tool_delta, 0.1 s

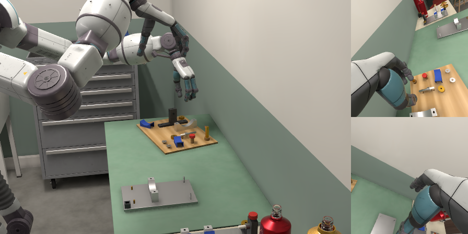R -51 369 1521, 0 100 0, 100 0 3, 119, tips 21 -14 152, 30 130 154, 6 130 155. L 29 693 2001, 0 100 1, -63 0 78, 39, tips 22 -29 153, 34 -88 155, 9 -88 154. Camera 892, -1 37 93, 100 2 0

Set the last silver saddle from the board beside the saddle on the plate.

R500500500 L471522537499499511500t500500500i500500500m500500500
